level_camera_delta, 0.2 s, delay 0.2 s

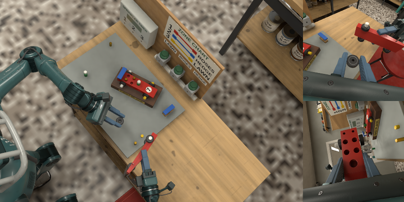R 124 1247 230, -20 0 98, -1 100 0, 44. L 29 1212 350, 77 58 -26, -32 0 -95, 29. Base. Camera 1420, 12 94 33, 99 -12 0

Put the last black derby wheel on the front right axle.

R500500500500500500490 L520478423499509500471 B500500500
